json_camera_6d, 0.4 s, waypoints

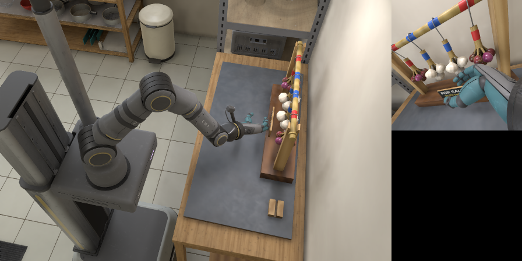R 232 -48 1326, 34 -49 80, 91 38 -15, 40, tips 13 13 105, 18 66 105, 3 66 105. Base. Camera 1219, 0 -57 -82
{"arm": {"position": [0.232, -0.048, 1.326], "rotation": [0.231, -0.781, -0.580, 0.912, 0.381, -0.150], "gripper": 0.040, "thumb": [0.013, 0.013, 0.105], "index": [0.018, 0.066, 0.105], "middle": [0.003, 0.066, 0.105]}, "base": [0.000, 0.000, 0.000]}

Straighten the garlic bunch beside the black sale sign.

{"arm": {"position": [0.242, -0.096, 1.293], "rotation": [0.224, -0.682, -0.696, 0.613, 0.654, -0.444], "gripper": 0.036, "thumb": [0.013, 0.016, 0.105], "index": [0.018, 0.063, 0.105], "middle": [0.003, 0.064, 0.105]}, "base": [0.000, 0.000, 0.000]}
